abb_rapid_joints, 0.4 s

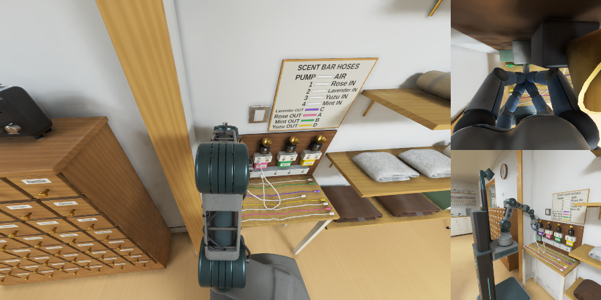R joints -63 71 12 110 9 41 123, 551 53 226, 27 -15 -95, -72 -69 -10, 4, tips 0 -14 156, 16 0 157, 0 9 157, -12 0 158. Torso joints 550. Base. Camera 22 154 811, 75 -8 -66, -11 -99 0
MoveAbsJ [-63.3,70.7,11.6,109.8,8.7,41.4,122.6], vmax, fine, tool0;
g_MoveTo 3.8;
Set_thumb [0.0,-13.6,156.3];
Set_index [15.6,0.0,156.8];
Set_middle [0.0,9.2,157.0];
Set_ring [-11.8,0.0,157.9];
Set_torso [550.5];
Set_base [0.0,0.0,0.0];

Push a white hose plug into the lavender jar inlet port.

MoveAbsJ [-62.0,69.2,13.6,107.3,8.8,41.1,122.7], vmax, fine, tool0;
g_MoveTo 0.0;
Set_thumb [0.0,15.3,136.3];
Set_index [-26.4,0.0,121.7];
Set_middle [0.0,-32.5,119.1];
Set_ring [31.8,0.0,119.0];
Set_base [0.2,0.0,0.0];
